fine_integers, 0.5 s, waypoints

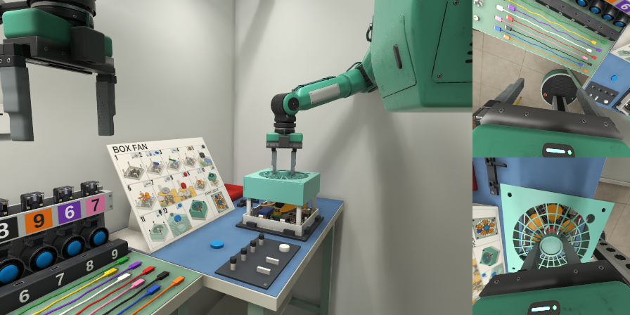R 352 -409 174, 0 1 -100, -99 -11 0, 46. L 529 228 322, 0 0 -100, 0 -100 0, 110. Base. Camera 228 511 336, 29 -95 -13, -96 -30 1
35242,-40904,17410,-23388,20942,121,4552,52929,22816,32203,-31409,2,33,11000,0,0,0

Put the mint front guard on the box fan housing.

35260,-40841,13782,-23388,20938,109,3546,52920,22824,32209,-31415,0,45,11000,3,1,3
